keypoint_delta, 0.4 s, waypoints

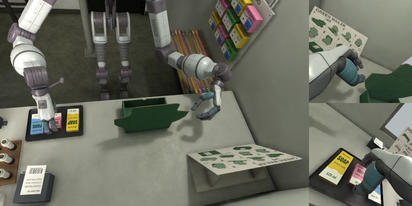R -362 970 414, 0 100 0, 18 0 -98, 80, tips 22 8 153, 30 108 155, 6 108 154. L 352 816 445, -78 47 -41, -46 1 89, 24, tips 21 -36 153, 30 -80 154, 6 -80 154. Base. Camera 1005, 14 86 50, 99 -16 0

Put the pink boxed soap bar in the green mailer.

R507450510502499486496499515t501515500i500489500m500493499 L500500500t500499500i500500500m500500500 B500500500
